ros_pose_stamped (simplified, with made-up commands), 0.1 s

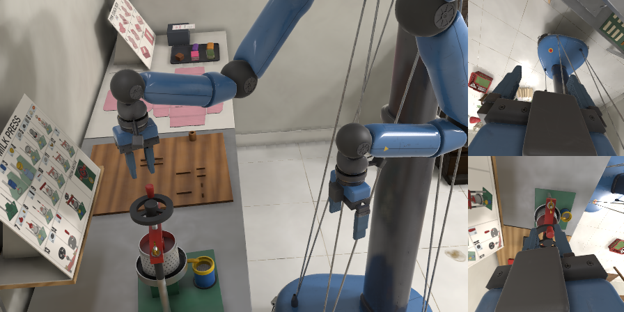R 629 -59 348, 1 0 -100, -100 -4 -1, 34. L 220 216 245, 0 0 -100, 0 -100 0, 94. Base. Camera 801 1038 1115, -29 -77 -57, -92 38 -5
right_pose: {position: {x: 0.6294, y: -0.0586, z: 0.3482}, orientation: {x: -0.721, y: 0.693, z: -0.002, w: 0.003}}
right_gripper: {position: 0.0341}
left_pose: {position: {x: 0.2196, y: 0.2160, z: 0.2449}, orientation: {x: 1.000, y: 0.000, z: 0.000, w: 0.000}}
left_gripper: {position: 0.0940}
base: {forward: 0.0000, left: 0.0000, turn_left: 0.000}

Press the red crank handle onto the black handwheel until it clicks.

right_pose: {position: {x: 0.6137, y: -0.0940, z: 0.3247}, orientation: {x: -0.720, y: 0.694, z: -0.001, w: 0.002}}
right_gripper: {position: 0.0741}
left_pose: {position: {x: 0.2196, y: 0.2153, z: 0.2450}, orientation: {x: 1.000, y: 0.000, z: 0.000, w: 0.000}}
base: {forward: -0.0002, left: 0.0000, turn_left: 0.000}
